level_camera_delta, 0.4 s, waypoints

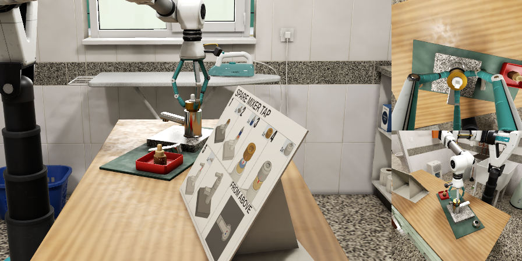R -10 346 1564, 0 100 0, -70 0 -72, 43, tips 0 -27 198, 24 14 199, -24 15 199. Camera 484, 0 27 96, 100 0 0

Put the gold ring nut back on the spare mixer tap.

R499502500500614500486t500520494i474486490m526484491
